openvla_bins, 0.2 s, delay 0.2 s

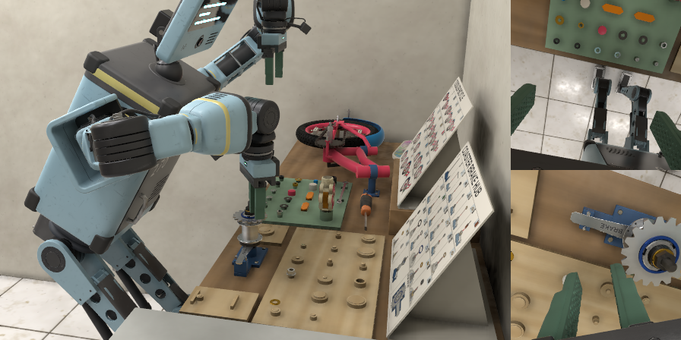R 4 86 1263, 0 95 32, -28 -31 91, 29. L 53 -260 1644, 1 95 32, -25 31 -92, 110. Base. Camera 627, -1 -95 -32

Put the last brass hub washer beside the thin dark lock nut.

135 155 106 128 100 117 74 128 128 128 128 128 128 255 128 128 128
